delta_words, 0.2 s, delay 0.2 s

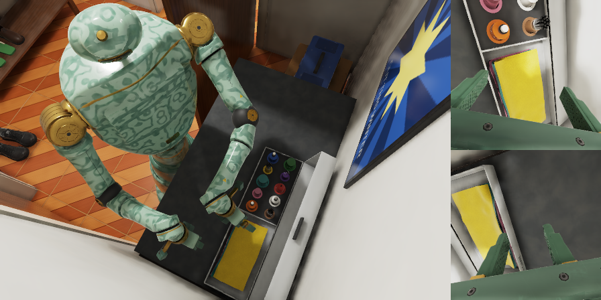R -167 1171 102, 25 96 -12, -87 28 41, 50. L 8 1142 181, 40 90 -14, 60 -37 -71, 105. Base. Camera 1299, -4 93 36, 100 5 0

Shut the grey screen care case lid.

R left 46 up 2 away 29 tipaway 1 tipleft 2 L right 18 up 36 away 2 tipaway 6 cw 14 tipright 6 B500500500
